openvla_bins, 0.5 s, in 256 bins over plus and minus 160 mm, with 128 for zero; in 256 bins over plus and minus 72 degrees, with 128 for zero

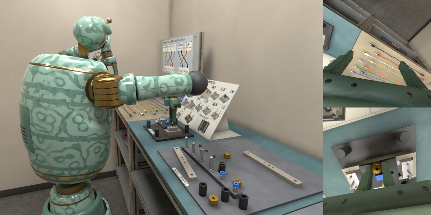R 59 62 1090, -1 97 23, 33 22 -92, 22. L -305 -191 1260, 16 92 36, -65 -18 74, 110. Base. Camera 388, 0 -97 -24

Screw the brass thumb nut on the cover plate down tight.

128 128 129 128 225 152 1 128 128 128 128 128 128 255 128 128 128
